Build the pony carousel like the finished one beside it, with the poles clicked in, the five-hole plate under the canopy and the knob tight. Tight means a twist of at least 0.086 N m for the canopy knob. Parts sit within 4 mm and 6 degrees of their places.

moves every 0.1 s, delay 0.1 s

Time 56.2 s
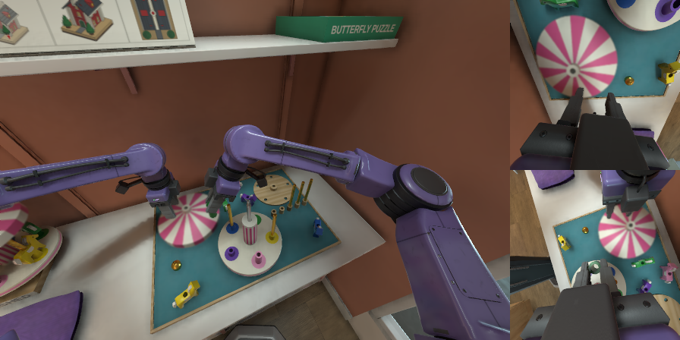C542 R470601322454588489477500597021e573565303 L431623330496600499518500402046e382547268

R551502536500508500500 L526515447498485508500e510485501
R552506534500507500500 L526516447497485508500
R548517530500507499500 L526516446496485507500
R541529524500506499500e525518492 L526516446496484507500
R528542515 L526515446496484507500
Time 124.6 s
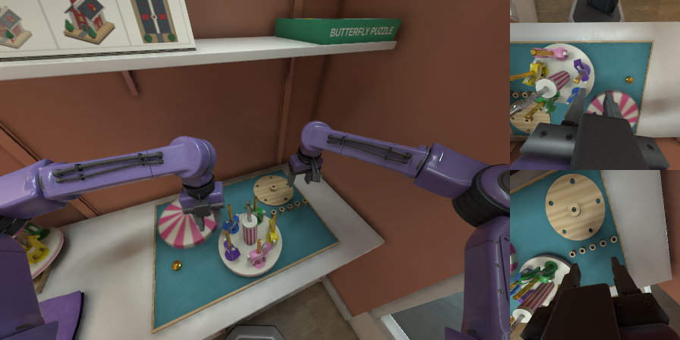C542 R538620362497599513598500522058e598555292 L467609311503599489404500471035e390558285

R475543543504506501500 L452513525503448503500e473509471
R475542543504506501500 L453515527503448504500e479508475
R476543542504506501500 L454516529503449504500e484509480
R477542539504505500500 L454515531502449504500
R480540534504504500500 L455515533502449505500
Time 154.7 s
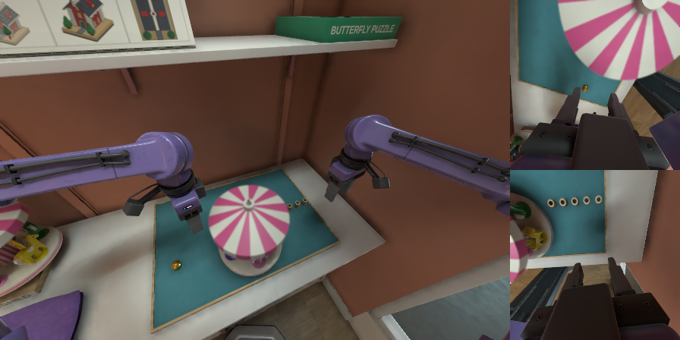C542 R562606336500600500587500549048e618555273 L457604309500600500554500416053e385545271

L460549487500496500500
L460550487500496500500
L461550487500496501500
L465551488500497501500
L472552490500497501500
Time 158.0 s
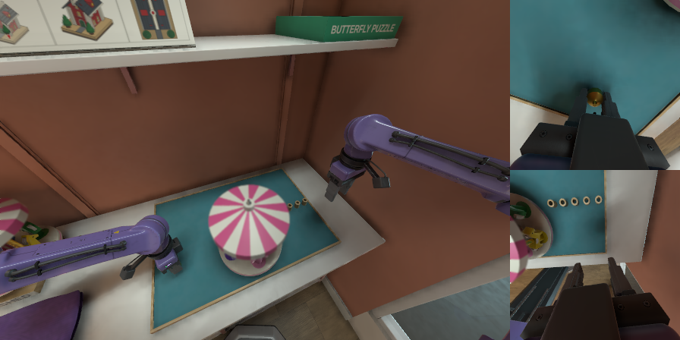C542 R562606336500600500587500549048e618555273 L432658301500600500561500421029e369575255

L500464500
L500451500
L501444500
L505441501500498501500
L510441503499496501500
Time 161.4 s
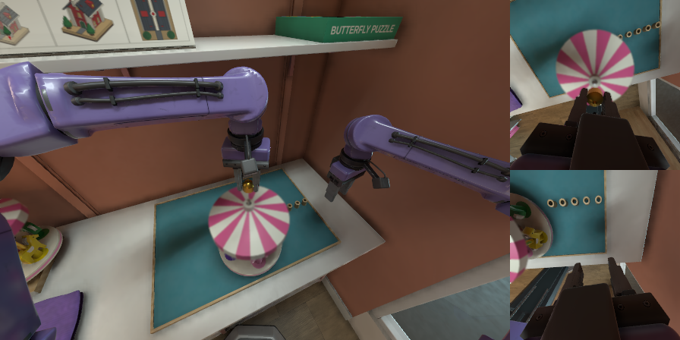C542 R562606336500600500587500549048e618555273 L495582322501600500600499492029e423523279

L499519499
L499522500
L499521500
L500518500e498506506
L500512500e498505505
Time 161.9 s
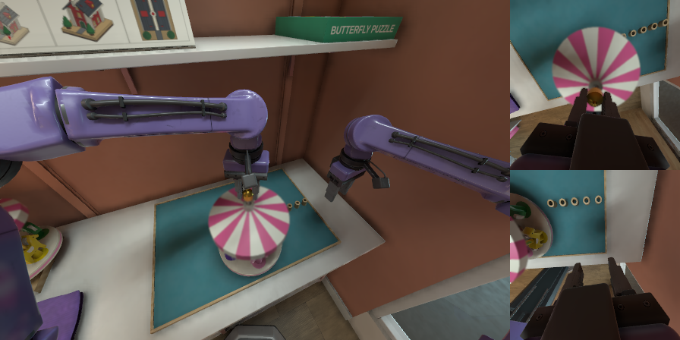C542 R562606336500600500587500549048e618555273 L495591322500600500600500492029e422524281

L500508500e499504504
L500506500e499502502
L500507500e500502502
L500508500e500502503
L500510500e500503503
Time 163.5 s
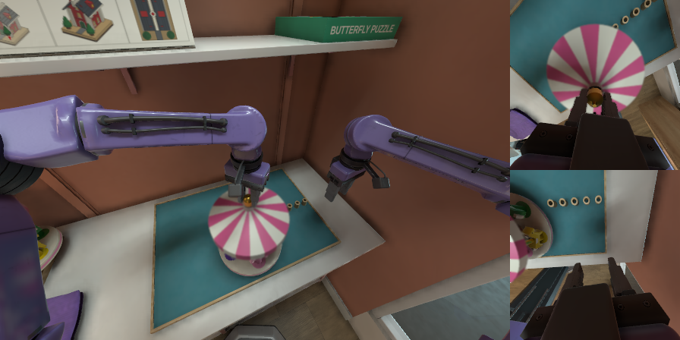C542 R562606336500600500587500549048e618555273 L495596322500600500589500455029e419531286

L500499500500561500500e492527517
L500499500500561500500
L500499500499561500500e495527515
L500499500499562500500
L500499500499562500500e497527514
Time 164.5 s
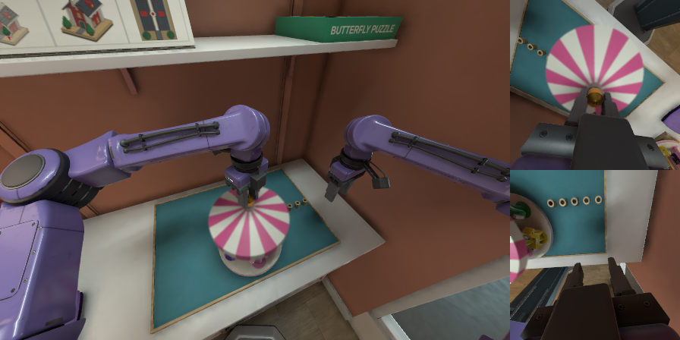C542 R562606336500600500587500549048e618555273 L495596322499600500424499435029e415555299

L499499499500562500500
L499499499499562500500e505528508
L499499499499561500500
L499499499499559500500
L499499499500548500500e504512503
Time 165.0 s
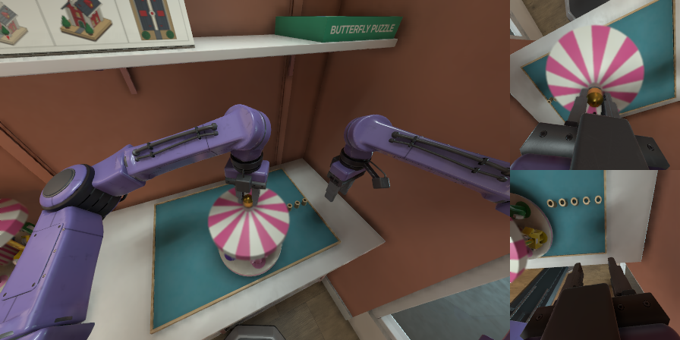C542 R562606336500600500587500549048e617555273 L494596322499600500404499528029e417566303

L499499499500533500510e502503501
L499499499500517500500
hold
hold
L500500500500499500500
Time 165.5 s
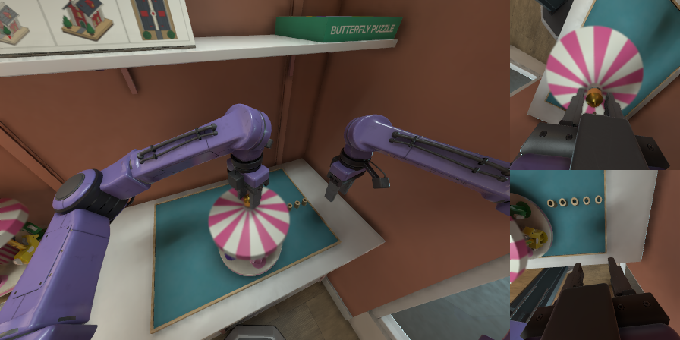C542 R562606336500600500587500549048e618555273 L495596322499600500429500570039e418569304

L500500500500492500500
L500500500500482500500
L500500500500464500500
L500500500500448500500
L500500500500439500500e494473492
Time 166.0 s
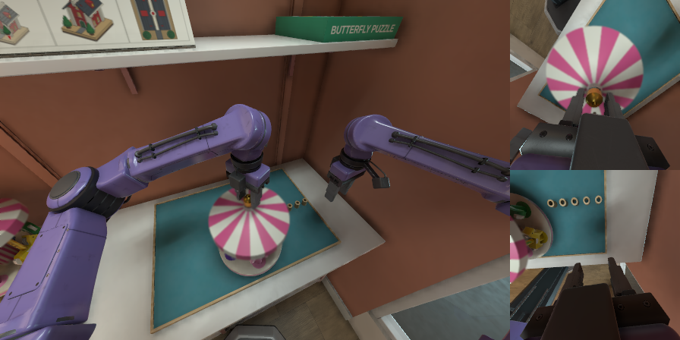C542 R562606336500600500587500549048e618555273 L495596322499600500415499553039e417566303

L500500500500436500500
L500500499500436500500e496475491
L500499500501435500500
L500499499501436500500e499474490
L500499500501436500500
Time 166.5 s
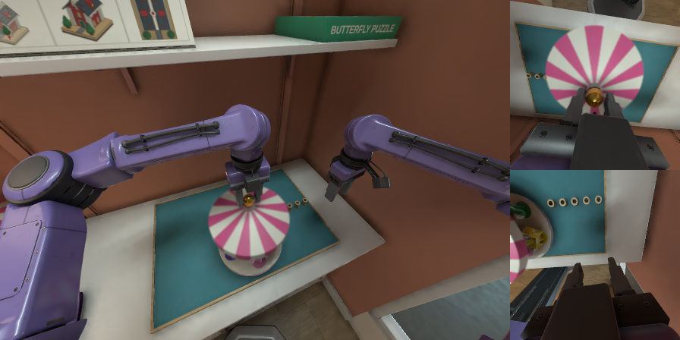C542 R562606336500600500587500549048e618555273 L495596322499600500410499457039e415554299

L500500500500436500500e501475488
L500500500500436500500
L500500500500436500500e504475486
L500499500500436500500
L499499500500436500500e506475485
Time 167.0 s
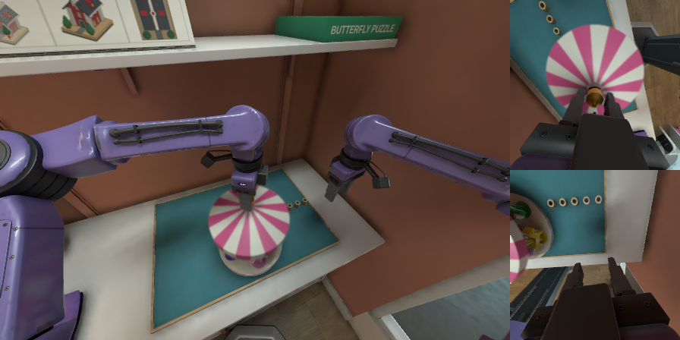C542 R562606336500600500587500549048e618555273 L495596322499600500490500401039e416541293

L500499499501436500500
L500500499501436500500e509475483
R500500500 L500500500501435500500
L500500500500435500500e513477481
L499499500500436500500
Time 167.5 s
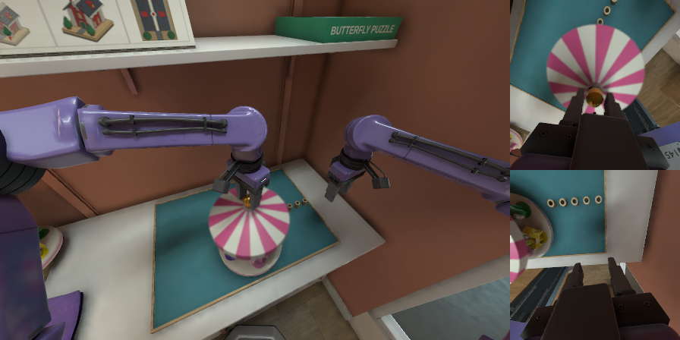C542 R562606336500600500587500549048e618555273 L495596322499600500580501440039e420529285

L500499500500436500500e516479480
L500499500500436500500
L500500500501436500500
L500500500501438500500e521482477
L500500500501451500500
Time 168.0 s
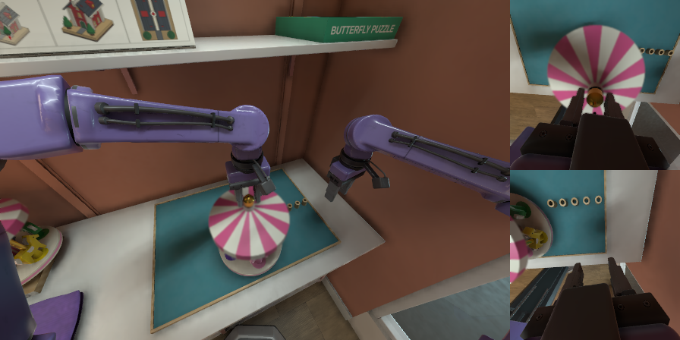C542 R562606336500600500587500549048e618555273 L495596322499600500592501538039e429519275

L500500500500466500486
hold
hold
hold
L499500500500501500496
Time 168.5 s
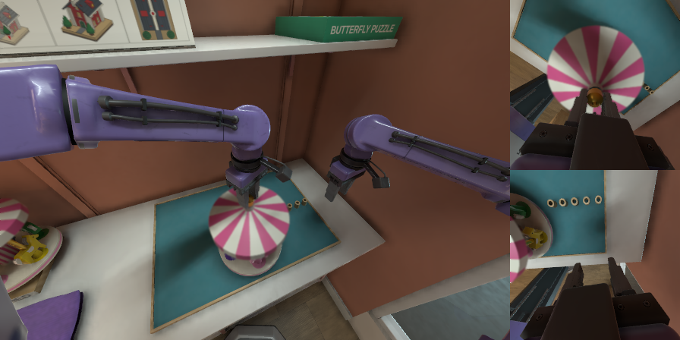C542 R562606336500600500587500549048e618555273 L495596322499600500563501578029e434515270

hold
L499500500500505500500
L499500500500512500500
L499500500500527500500
L499500500500543500500e482512518
L499500500499556500500
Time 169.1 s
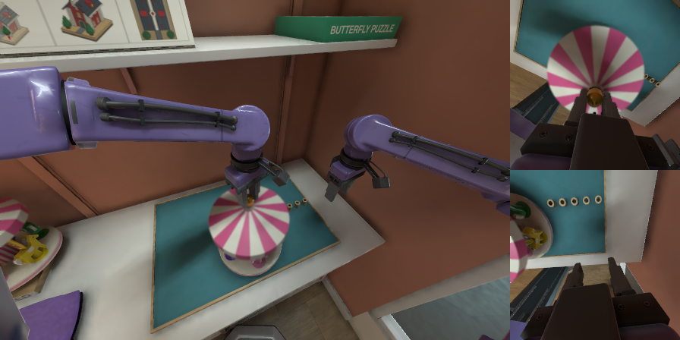C542 R562606336500600500587500549048e617555273 L495596322499600500578501562029e433516271

L499500500499561500500
L499500500499562500500e480522523
L499500499500562500500
L499500500499562500500e482525522
L499500499499563500500
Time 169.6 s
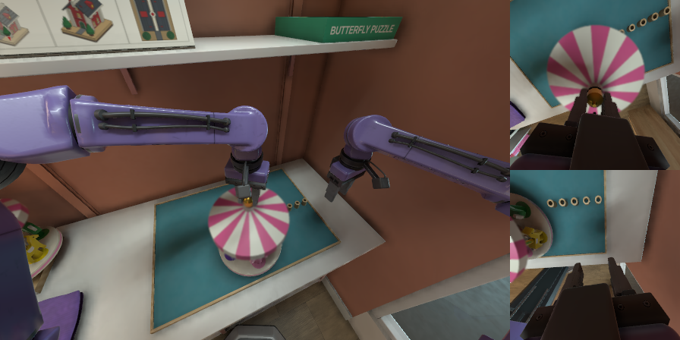C542 R562606336500600500587500549048e618555273 L495596322499600500596501470029e423525281

L499500499499563500500e487526520
L499500500500562500500
L499500500499562500500e490527517
L499500500499562500500
L499500500499563500500e493527516
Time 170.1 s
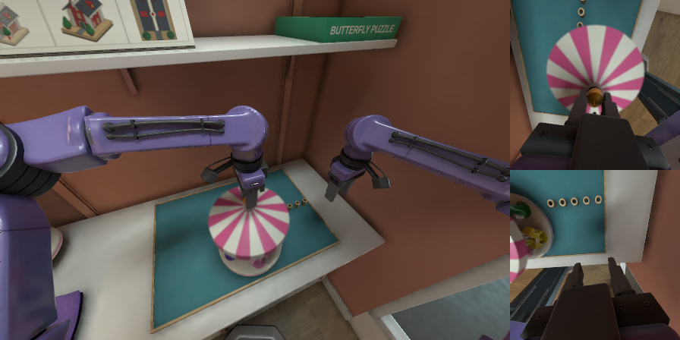C542 R562606336500600500587500549048e617555273 L495596322499600500527500404029e417536290

L499500500500563500500
L499500500500563500500e496527514
L499500500499562500500
L499500500499562500500e499529513
L499500500500562500500
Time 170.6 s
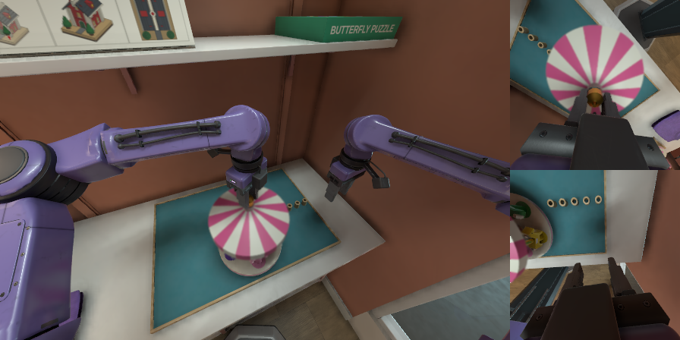C542 R562606336500600500587500549048e617555273 L495596322500600500433499426029e415548296

L499500500500562500500
L499500500500562500500e504526510
L499500500500563500500
L499500500500563500500e505529509
L499500500500563500500
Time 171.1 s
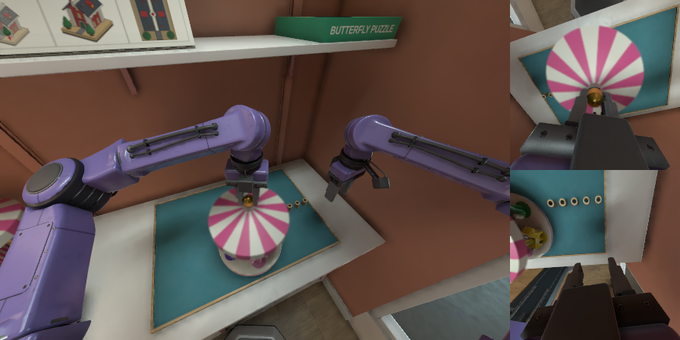C542 R562606336500600500587500549048e617555273 L494596322500600500401500516029e415560301

L499500500499562500500
L500500500499555500500
L500500500500542500500e503508502
L499500500500526500510
hold
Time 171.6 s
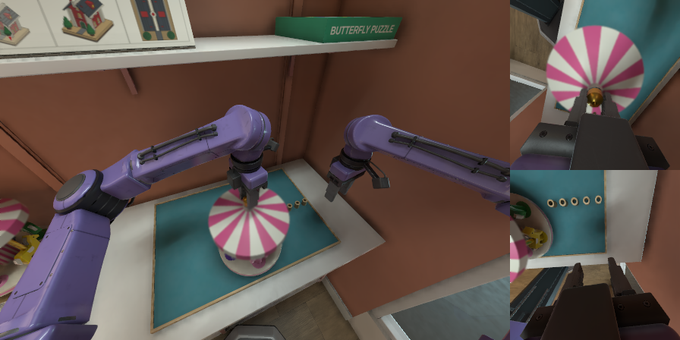C542 R562606336500600500587500549048e618555273 L495596322500600500447500585029e418570304

hold
hold
L501500499500495500500
L501500499500488500500
L500500499500473500500
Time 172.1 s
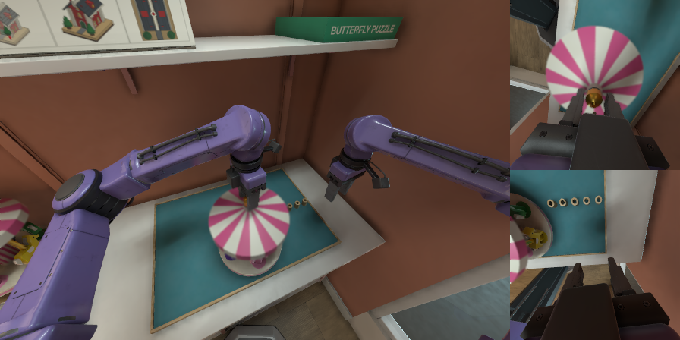C542 R562606336500600500587500549048e618555273 L495596322500600500449500586039e418570304

L500500500500456500500
L500499500500443500500e494474493
L500499500500437500500
L500500499500435500500e496473491
L500500500501435500500
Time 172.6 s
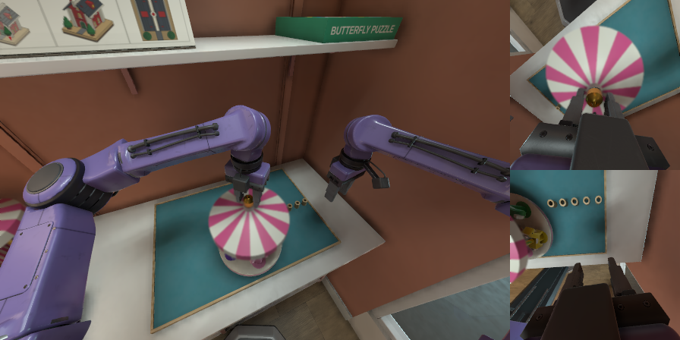C542 R562606336500600500587500549048e618555273 L495596322500600500403500526039e416560301

L500500500501436500500e499474490
L500499500500436500500
L500499499500436500500e501474488
L500499500500435500500
L500500500500436500500e503474487
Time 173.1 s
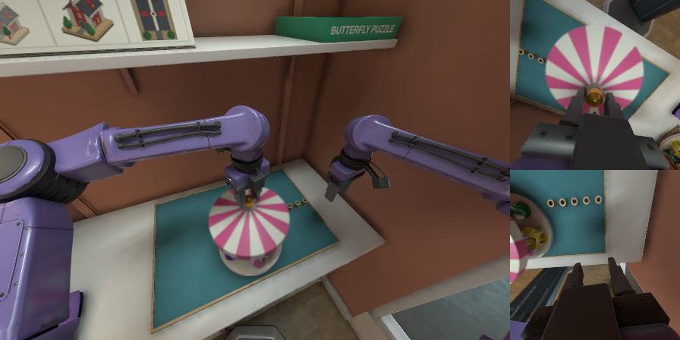C542 R562606336500600500587500549048e618555273 L495596322500600500429500430039e415547296

L500499500500436500500
L500500500500436500500e506475485
L500500500501435500500
L500500500501435500500e509476484
L499499500500436500500
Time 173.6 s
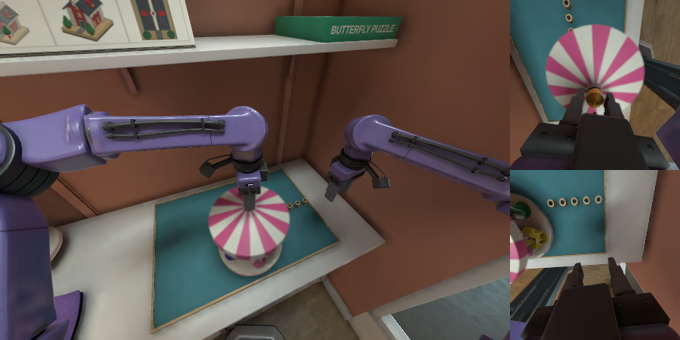C542 R562606336500600500587500549048e618555273 L495596322500600500524500403039e418535289

L500499499500436500500e512477482
L500499500500436500500
L500499500500436500500e517477479
L500499500500436500500
L500500499500435500500e520479478
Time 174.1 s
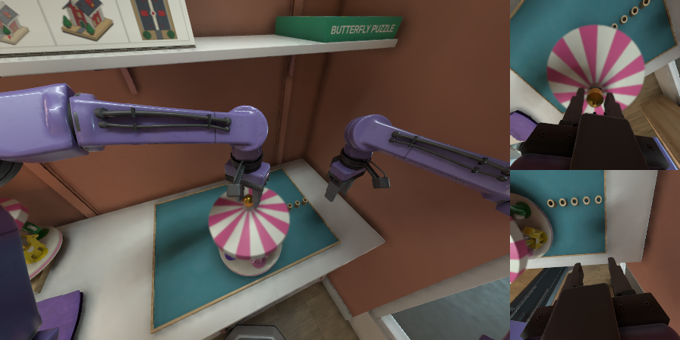C542 R562606336500600500587500549048e618555273 L495596322500600500595500470039e424524280

L500500500500435500500
L500500500500436500500e523483478
L500500500501436500500
L500500499501436500500e526486476
L499500500501436500500
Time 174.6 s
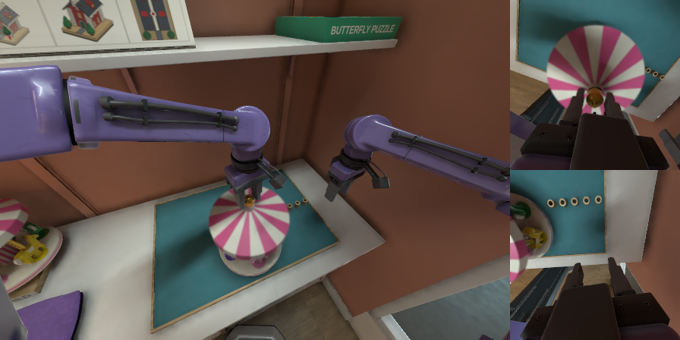C542 R562606336500600500587500549048e618555273 L495596322500600500574500567039e435515270

L499499500500436500500
L500499500500436500500e530493478
L501499500500443500500
L500500500500458500500
L499500500500475500486
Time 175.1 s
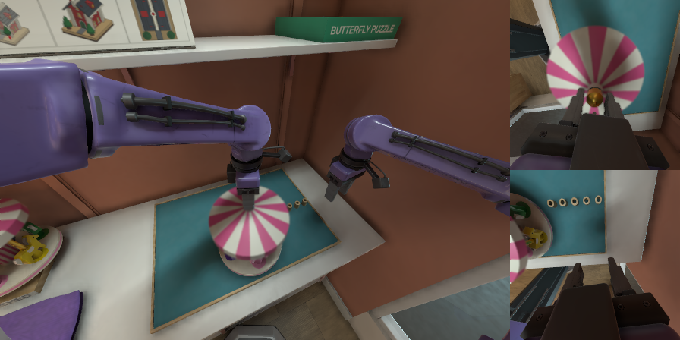C542 R562606336500600500587500549048e618555273 L495596322500600500486500599039e448510259

hold
L499501500500498500500
hold
hold
L500501500500501501496
hold
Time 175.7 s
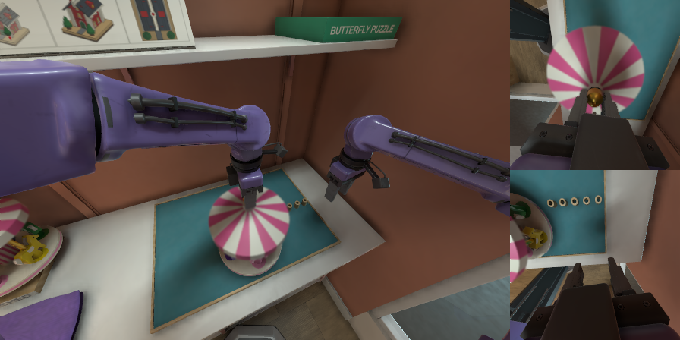C542 R562606336500600500587500549048e618555273 L495596322500600500472500596029e451510257

hold
L500501500500508500500
L499501500500519500500
L499501500500537500500e480502513
L500501500500551500500
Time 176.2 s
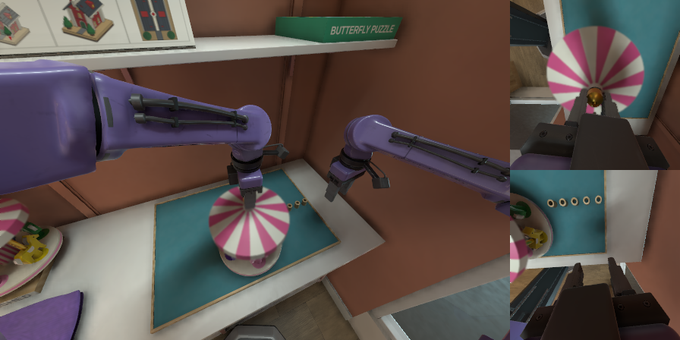C542 R562606336500600500587500549048e618555273 L495596322499600500482500598029e450510258

L500501500499560500500
L500501500499563499500e469509525
L500501500499564499500
L500501500499564500500
L499501499499563500500e472516525
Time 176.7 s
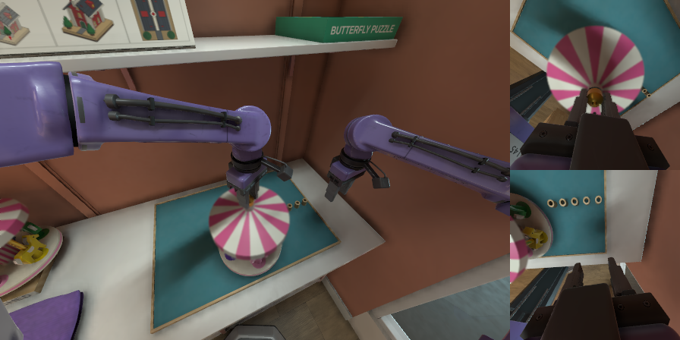C542 R562606336500600500587500549048e618555273 L495596322499600500566500575029e438513267

L499501499499563500500
L499501499499563500500
L499501499499563500500e478522525
L499501499499563500500
L499501499499563500500
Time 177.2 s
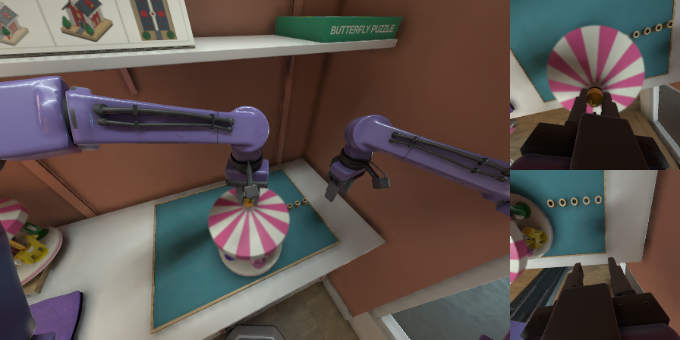C542 R562606336500600500587500549048e618555273 L495596322499600500599501485029e426521278

L499501499499564500500e484525522
L499501499499564500500
L499501500499563500500e487528520
L499501500499563500500
L499501500499563500500e490528518
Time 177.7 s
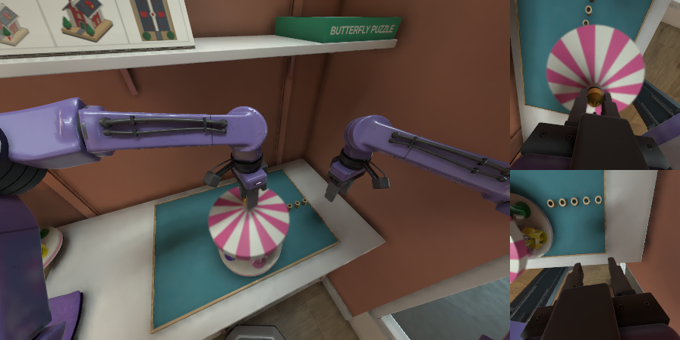C542 R562606336500600500587500549048e618555273 L495596322499600500539500408029e419532287

L499500500499564500500
L499500500499563500500e493528516
L499500500499563500500
L499500500500563500500
L499500500500563499500e496527512
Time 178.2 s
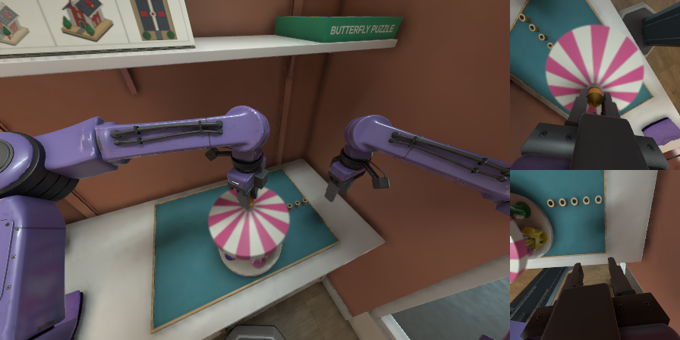C542 R562606336500600500587500549048e618555273 L495596322499600500443499418029e416544295

L499500500500563500500
L499500500499563500500e500529512
L499500500500563500500
L499500500499563500500e503529510
L499500500500563500500
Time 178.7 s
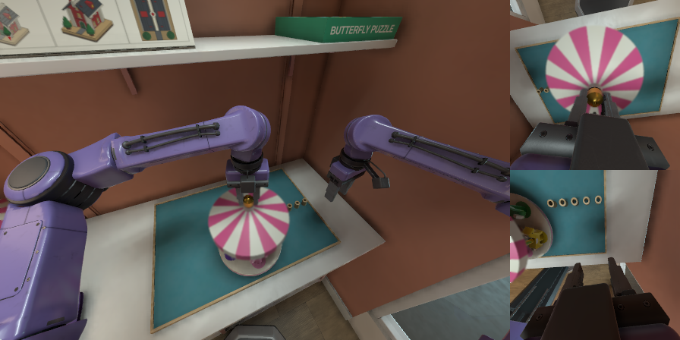C542 R562606336500600500587500549048e617555273 L495596322499600500400499505029e415557300

L499500500499563500500
L500500500499563499500e505527507
L500500500499561499500
L499500500500549499500e505517504
L499501500500534500510
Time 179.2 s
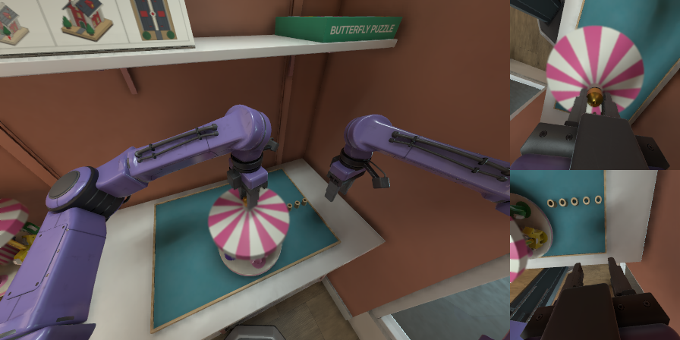C542 R562606336500600500587500549048e618555273 L495596322499600500450500587029e418568304

L499501500500518500500
hold
hold
L501500499500498500500
L501500499500491500500
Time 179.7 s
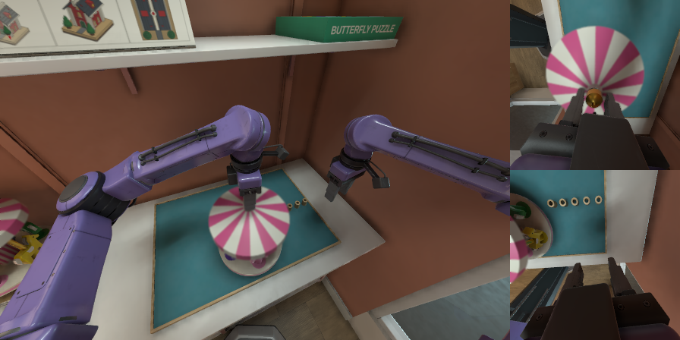C542 R562606336500600500587500549048e618555273 L495597322500600500480500598039e418571304

L500500500500481500500
L499500500500464500500
L500499500500449500500
L500499500500439500500e494473493
L500499500501437500500
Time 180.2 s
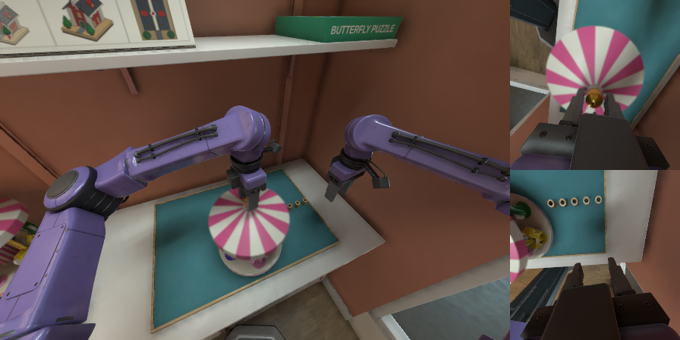C542 R562606336500600500587500549048e618555273 L495597322500600500443500582039e417565303

L500500500501436500500e496473491
L500500500500436500500
L500499500500436500500e499474490
L500499500500437500500
L500500499500437500500e501475489
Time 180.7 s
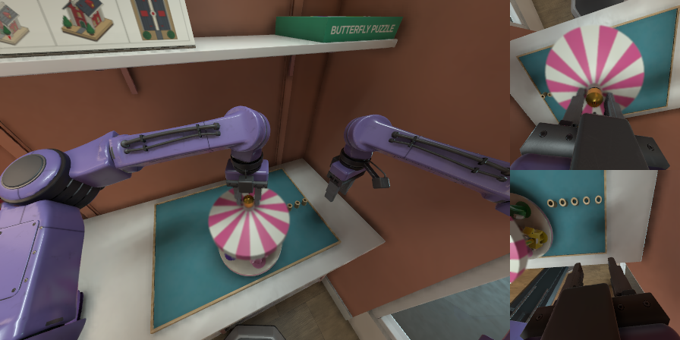C542 R562606336500600500587500549048e618555273 L495597322499600500400499494039e415553298

L500500499501437500500
L500500499501436500500e503474487
L500499500500436500500
L500499500500436500500e506475486
L499499501500436500500
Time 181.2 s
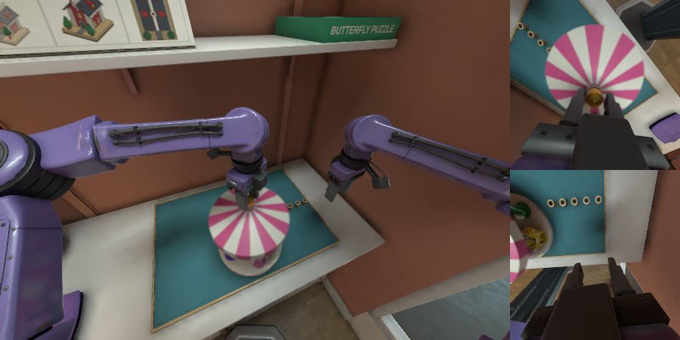C542 R562606336500600500587500549048e618555273 L495597322500600500452500412039e416541293

L500500500500437500500e509476484
L500500500500437500500
L500500499500436500500e512476482
L500499500501436500500
L500499499501436500500e516477480
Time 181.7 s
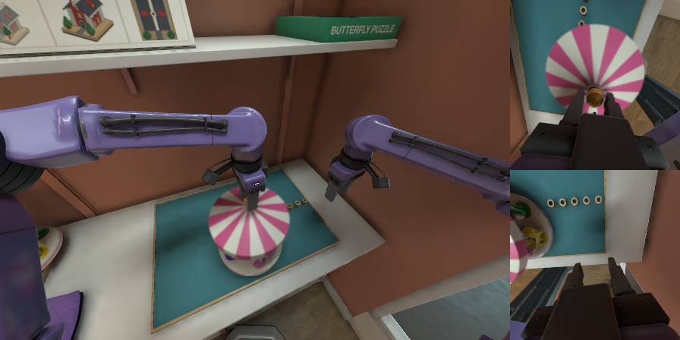C542 R562606336500600500587500549048e618555273 L495597322500600500550500413039e421529285

L500499500500437500500
L500500500500436500500
L500500500500436500500e522481478
L500500500500436500500
L500499499500437500500
